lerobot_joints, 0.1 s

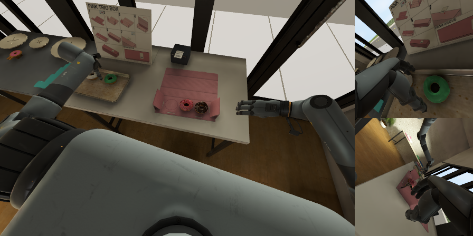R joints 7 61 -15 112 113 -64 -93, 477 -198 99, 30 37 -88, -26 92 29, 42, tips 16 18 123, 26 76 125, 6 76 124, -15 76 121. L joints -6 61 4 87 36 -58 46, 495 655 82, 1 0 -100, -72 -69 0, 90, tips 17 7 123, 28 -100 125, 6 -100 125, -17 -100 121. Torso joints 680. Base. Head 19 64. Camera 109 20 613, 41 14 -90, 32 -95 0
{"right_j1.pos": 7.4, "right_j2.pos": 61.5, "right_j3.pos": -15.3, "right_j4.pos": 111.9, "right_j5.pos": 112.8, "right_j6.pos": -63.9, "right_j7.pos": -92.6, "right_grip.pos": 44, "right_thumb_x.pos": 16.3, "right_thumb_y.pos": 17.6, "right_thumb_z.pos": 122.9, "right_index_x.pos": 26.2, "right_index_y.pos": 76.0, "right_index_z.pos": 124.5, "right_middle_x.pos": 5.6, "right_middle_y.pos": 76.1, "right_middle_z.pos": 124.2, "right_ring_x.pos": -15.2, "right_ring_y.pos": 76.1, "right_ring_z.pos": 121.1, "left_j1.pos": -6.1, "left_j2.pos": 61.5, "left_j3.pos": 3.9, "left_j4.pos": 87.4, "left_j5.pos": 36.3, "left_j6.pos": -58.0, "left_j7.pos": 46.2, "left_grip.pos": 94, "left_thumb_x.pos": 16.6, "left_thumb_y.pos": 6.5, "left_thumb_z.pos": 123.5, "left_index_x.pos": 28.4, "left_index_y.pos": -99.8, "left_index_z.pos": 125.1, "left_middle_x.pos": 5.6, "left_middle_y.pos": -99.9, "left_middle_z.pos": 124.8, "left_ring_x.pos": -17.4, "left_ring_y.pos": -100.2, "left_ring_z.pos": 121.4, "t1.pos": 679.5, "forward.pos": 0.0, "left.pos": 0.0, "turn_left.pos": 0.0, "pan.pos": 18.8, "tilt.pos": 64.1}

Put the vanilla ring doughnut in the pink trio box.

{"right_j1.pos": 7.4, "right_j2.pos": 61.4, "right_j3.pos": -15.3, "right_j4.pos": 111.8, "right_j5.pos": 112.7, "right_j6.pos": -63.9, "right_j7.pos": -92.5, "right_grip.pos": 44, "right_thumb_x.pos": 16.4, "right_thumb_y.pos": 17.6, "right_thumb_z.pos": 122.9, "right_index_x.pos": 26.4, "right_index_y.pos": 76.1, "right_index_z.pos": 124.5, "right_middle_x.pos": 5.6, "right_middle_y.pos": 75.9, "right_middle_z.pos": 124.1, "right_ring_x.pos": -15.2, "right_ring_y.pos": 76.3, "right_ring_z.pos": 121.2, "left_j1.pos": 0.2, "left_j2.pos": 62.7, "left_j3.pos": 1.8, "left_j4.pos": 75.3, "left_j5.pos": 39.5, "left_j6.pos": -54.6, "left_j7.pos": 41.0, "left_grip.pos": 93, "left_thumb_x.pos": 16.7, "left_thumb_y.pos": 6.6, "left_thumb_z.pos": 123.5, "left_index_x.pos": 28.3, "left_index_y.pos": -100.5, "left_index_z.pos": 125.2, "left_middle_x.pos": 5.6, "left_middle_y.pos": -100.1, "left_middle_z.pos": 124.8, "left_ring_x.pos": -17.2, "left_ring_y.pos": -100.2, "left_ring_z.pos": 121.5, "t1.pos": 679.3, "forward.pos": 0.0, "left.pos": 0.0, "turn_left.pos": 0.0, "pan.pos": 18.8, "tilt.pos": 64.1}
